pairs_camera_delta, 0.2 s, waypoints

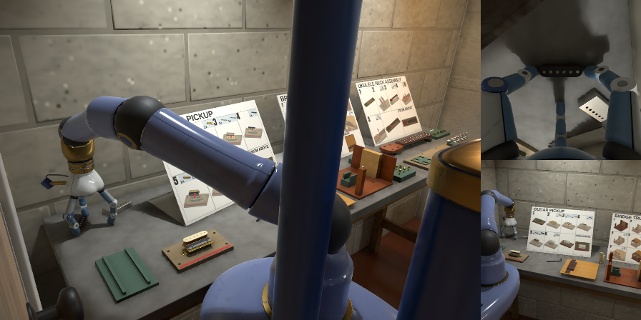R -405 163 929, -2 93 37, 36 -34 87, 83, tips 0 -50 146, 43 25 147, -43 25 147. Base. Camera 529, 2 -92 -38

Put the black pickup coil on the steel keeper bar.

position x=+0 y=+0 z=+0 rotation rx=+0.1 ry=+0.0 rz=+0.0 grip=-4 thumb thumb_x=+0 thumb_y=+3 thumb_z=+0 index index_x=-2 index_y=-1 index_z=+0 middle middle_x=+3 middle_y=-1 middle_z=+0 | base forward=+0 left=+0 turn_left=+0.0
